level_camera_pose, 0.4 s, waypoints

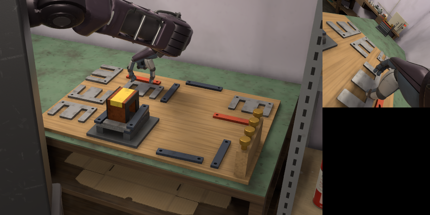R -52 649 1268, 0 100 0, -93 0 37, 46, tips 12 10 105, 20 68 105, 6 69 106, -8 34 56, -18 32 50. Base. Camera 700, 1 51 86, 100 -1 0
R487662567500600500407500537046t500500500i500500500m500500500r500500500l500500500 B500500500

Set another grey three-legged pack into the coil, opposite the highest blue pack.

R487669567500600500407500537046
